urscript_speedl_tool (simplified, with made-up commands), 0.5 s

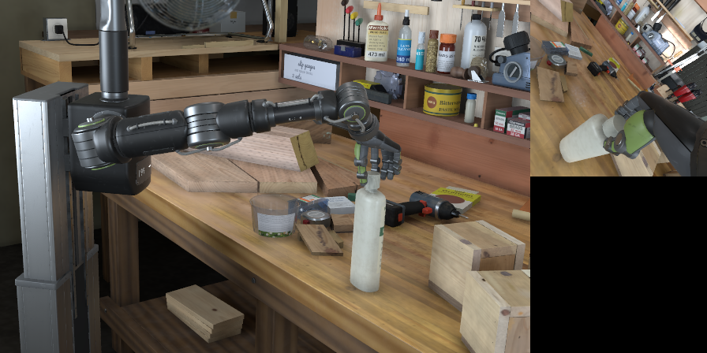R 251 465 1593, 4 100 2, 66 -4 75, 46, tips 16 18 113, 24 79 114, 7 82 114, -11 82 111, -28 83 97. Camera 731, 1 29 96, 100 -3 0

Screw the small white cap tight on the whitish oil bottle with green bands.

speedl(in_tool([-0.001, -0.005, 0.000, 0.00, -0.01, 0.23]), a=5)
rq_move(120)
set_thumb([0.000, 0.005, 0.000])
set_index([-0.001, -0.003, 0.000])
set_middle([0.000, -0.002, 0.000])
set_ring([0.000, -0.002, 0.000])
set_little([0.000, -0.003, 0.002])
